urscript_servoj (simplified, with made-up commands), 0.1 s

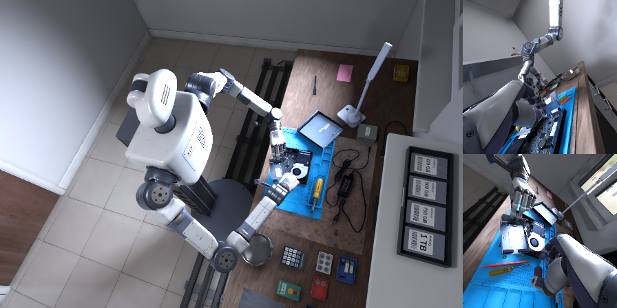R joints 43 22 -77 93 52 -46 -9, 443 72 866, 2 5 -100, 27 96 5, 8, tips 18 30 106, 18 62 107, 6 44 74, -10 40 66, -21 39 60. L joints -13 45 -20 84 141 -57 -122, 356 218 832, 25 -64 -72, -26 68 -69, 0, tips 16 -43 123, 24 -53 125, 6 -53 125, -10 -43 56, -22 -42 51. Torso joints 826. Base. Camera 551 -374 2179, -28 37 -89, 94 30 -18
right: servoj([0.7535, 0.3762, -1.3488, 1.6215, 0.9146, -0.8039, -0.1573])
right: rq_move(234)
right: set_thumb([0.018, 0.030, 0.106])
right: set_index([0.018, 0.062, 0.107])
right: set_middle([0.006, 0.044, 0.074])
right: set_ring([-0.010, 0.040, 0.066])
right: set_little([-0.021, 0.039, 0.060])
left: servoj([-0.2321, 0.7771, -0.3519, 1.4638, 2.4537, -1.0012, -2.1225])
left: rq_move(255)
left: set_thumb([0.016, -0.043, 0.123])
left: set_index([0.024, -0.053, 0.125])
left: set_middle([0.006, -0.053, 0.125])
left: set_ring([-0.010, -0.043, 0.056])
left: set_little([-0.022, -0.042, 0.051])
set_torso([0.826])
set_base([0.000, 0.000, 0.0000])

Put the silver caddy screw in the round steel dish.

right: servoj([0.7527, 0.3739, -1.3494, 1.6203, 0.9112, -0.8048, -0.1559])
right: rq_move(238)
right: set_thumb([0.018, 0.031, 0.106])
right: set_ring([-0.010, 0.040, 0.065])
right: set_little([-0.021, 0.039, 0.059])
left: servoj([-0.3046, 0.7601, -0.3194, 1.5290, 2.4613, -0.9197, -2.1364])
left: rq_move(254)
left: set_thumb([0.022, -0.080, 0.100])
left: set_index([0.017, -0.029, 0.112])
left: set_middle([0.004, -0.027, 0.105])
left: set_ring([-0.010, -0.042, 0.056])
left: set_little([-0.021, -0.042, 0.051])
set_base([0.000, 0.000, 0.0001])
